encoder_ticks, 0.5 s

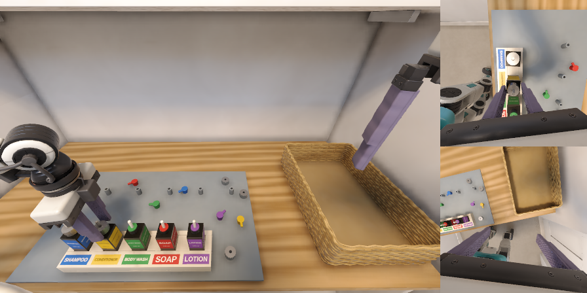R joints 140 36 -111 96 -50 97 -125, 405 -173 392, 0 0 -100, 0 -100 0, 128. L joints 80 103 -84 138 -91 86 153, 257 392 135, 1 0 -100, 88 48 1, 42. Torso joints 400. Base. Head 20 37. Camera 152 30 563, 75 27 -60, 34 -94 0
3644,2456,784,3142,1481,3152,628,128,2960,3224,1094,3620,1009,3025,3794,42,400,0,0,2048,2275,2471

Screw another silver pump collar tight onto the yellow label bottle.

3644,2456,784,3141,1481,3152,628,128,2959,3224,1095,3620,1009,3024,3770,21,400,0,0,2048,2275,2471
